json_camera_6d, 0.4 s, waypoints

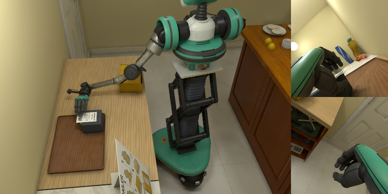R 258 -476 2221, -1 75 66, -100 -4 3, 10, tips 15 35 124, 21 59 125, 4 60 125, -12 60 121, -27 62 109. L -391 100 1640, 2 96 -29, -1 29 96, 37, tips 15 -21 124, 21 -73 126, 4 -73 125, -12 -73 121, -27 -75 109. Base. Camera 2126, 0 -75 -66
{"right": {"position": [0.258, -0.476, 2.221], "rotation": [-0.050, 0.664, -0.746, -0.999, -0.038, 0.034], "gripper": 0.010, "thumb": [0.015, 0.035, 0.124], "index": [0.021, 0.059, 0.125], "middle": [0.004, 0.060, 0.125], "ring": [-0.012, 0.060, 0.121], "little": [-0.027, 0.062, 0.109]}, "left": {"position": [-0.391, 0.100, 1.640], "rotation": [-1.000, 0.016, -0.020, -0.015, 0.289, 0.957], "gripper": 0.037, "thumb": [0.015, -0.021, 0.124], "index": [0.021, -0.073, 0.126], "middle": [0.004, -0.073, 0.125], "ring": [-0.012, -0.073, 0.121], "little": [-0.027, -0.075, 0.109]}, "base": [0.000, 0.000, 0.000]}

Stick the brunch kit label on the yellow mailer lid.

{"right": {"position": [0.258, -0.476, 2.221], "rotation": [-0.050, 0.664, -0.746, -0.999, -0.038, 0.034], "gripper": 0.010, "thumb": [0.015, 0.035, 0.124], "index": [0.021, 0.059, 0.125], "middle": [0.004, 0.060, 0.125], "ring": [-0.013, 0.061, 0.121], "little": [-0.027, 0.062, 0.109]}, "left": {"position": [-0.391, 0.101, 1.641], "rotation": [-1.000, 0.015, -0.019, -0.014, 0.288, 0.958], "gripper": 0.029, "thumb": [0.015, -0.025, 0.124], "index": [0.021, -0.067, 0.126], "middle": [0.004, -0.068, 0.125], "ring": [-0.012, -0.068, 0.121], "little": [-0.027, -0.070, 0.109]}, "base": [0.000, 0.000, 0.000]}
